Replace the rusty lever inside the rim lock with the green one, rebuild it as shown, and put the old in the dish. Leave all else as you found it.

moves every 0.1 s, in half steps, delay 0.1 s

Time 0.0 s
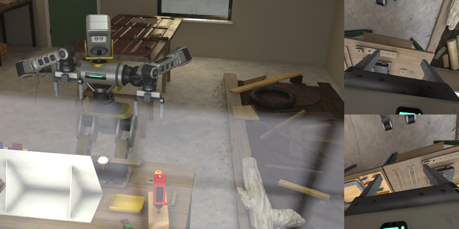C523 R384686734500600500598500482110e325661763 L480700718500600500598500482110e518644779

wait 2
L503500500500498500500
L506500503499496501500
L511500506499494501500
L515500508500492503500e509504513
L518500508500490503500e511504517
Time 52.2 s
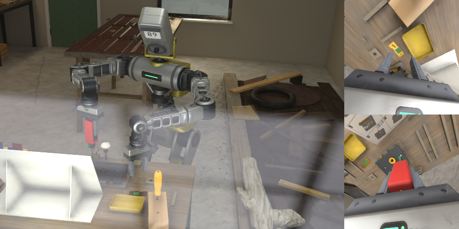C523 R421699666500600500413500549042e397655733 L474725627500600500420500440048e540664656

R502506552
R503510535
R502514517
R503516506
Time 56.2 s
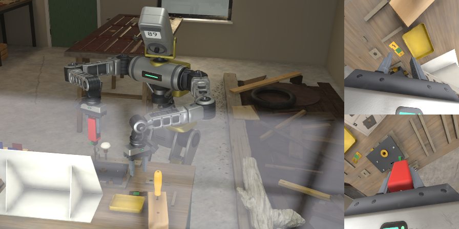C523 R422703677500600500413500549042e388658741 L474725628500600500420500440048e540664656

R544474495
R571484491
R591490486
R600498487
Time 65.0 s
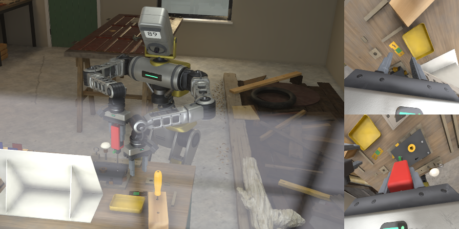C523 R449703660500600500413500549042e414656723 L474725628500600500420500440048e540664656

hold
R500504500
R500482500 L496504501
R500458500 L477506516
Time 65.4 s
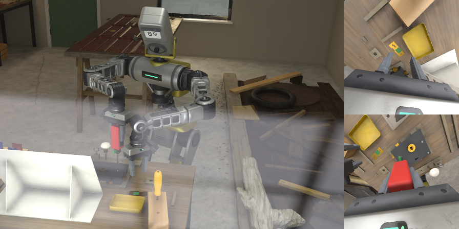C523 R449703660500600500413500549042e414656723 L474725628500600500420500440048e540664656

R504442510 L455508537
R511452544 L429516555
R521468579 L411522569
R527478600e442486532 L402524577e419510507
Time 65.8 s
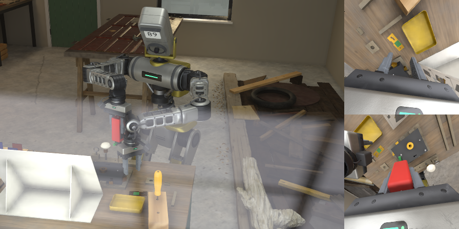C523 R451694664500600500413500549042e412652724 L465727634500600500420500440048e533665656

R531484607e451476532 L404522576e417508514
R530490606e459480530 L407522573e413512521
R527492597 L411522572e416514527
R521494576 L430518557
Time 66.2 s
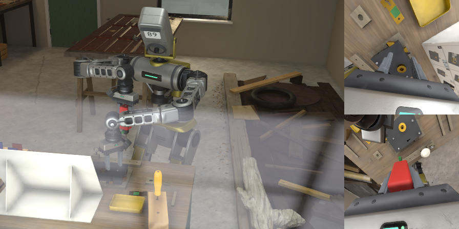C523 R456691683500600499413500549042e402648731 L447731649500600500420500440048e515667660

R515494552 L453512538
R509496524 L478506518
hold
L499500499
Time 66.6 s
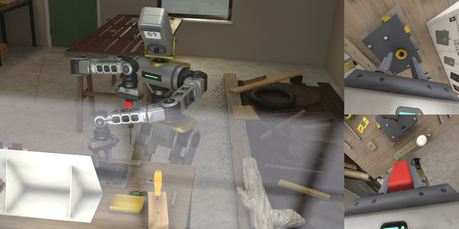C523 R460690697500600500413500549042e399647733 L433735660500600500420500440048e504669664

R499498501
L499500501
hold
R503500500
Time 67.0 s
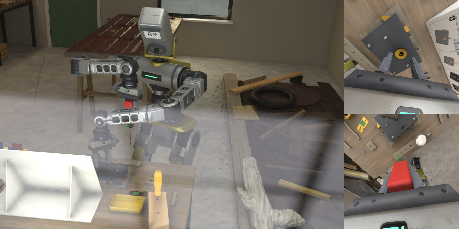C523 R460690698500600500413500549042e398647733 L433735660500600500420500440048e504669664

L501502499
hold
R500498500
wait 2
L501498501
L503498503
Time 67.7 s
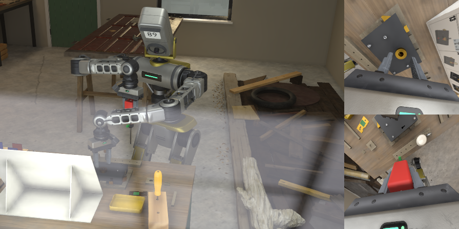C523 R460690697500600500413500549042e399647733 L433735659500600500420500440048e504670664

hold
hold
hold
L501516501
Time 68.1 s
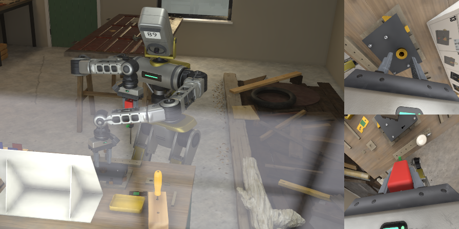C523 R460690697500600500413500549042e399647733 L433735660500600500420500440048e505669664

L503534503
L501540501
L500532500
L500520500
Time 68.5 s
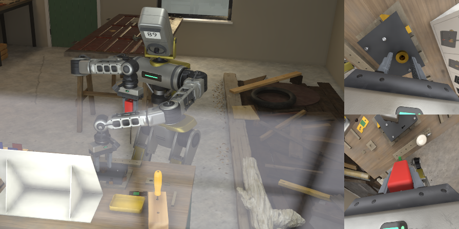C523 R460690697500600500413500549042e399647733 L434741660500600500420500440048e505672664

hold
L500500500
hold
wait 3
L500500500500500500460
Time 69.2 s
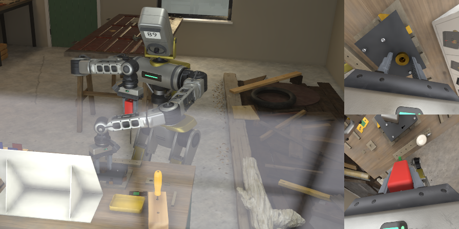C523 R460690697500600500413500549042e399647733 L434743660500600500420500440048e504674665

L500500500500500500460
L500500500500500500460
hold
L500498500
L500494500
L500492500
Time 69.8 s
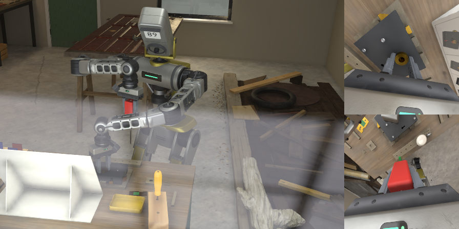C523 R460690697500600500413500549042e399647733 L434743660500600500420500440034e504674665

L500488500
L500488500
hold
hold
